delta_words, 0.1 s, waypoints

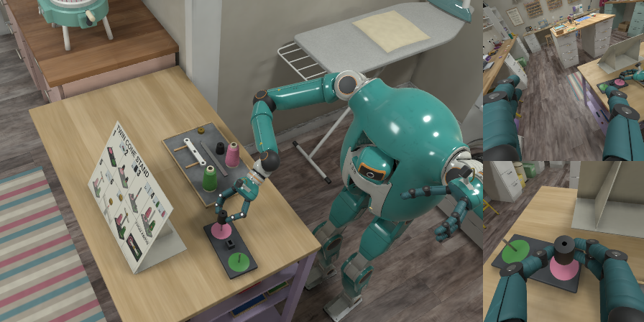R 39 1302 902, -60 57 -56, -70 -4 71, 26, tips 0 -21 145, 12 22 146, -12 22 147. L 501 893 647, -87 38 -32, -23 28 93, 126, tips 0 75 145, 12 -74 147, -12 -74 147. Base. Camera 2207, 6 75 66, 100 -7 0

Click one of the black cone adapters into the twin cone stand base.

R down 15 tipaway 0 close 15t500515495i500492498m500485495 L left 1 near 1 tipaway 0 B500500500
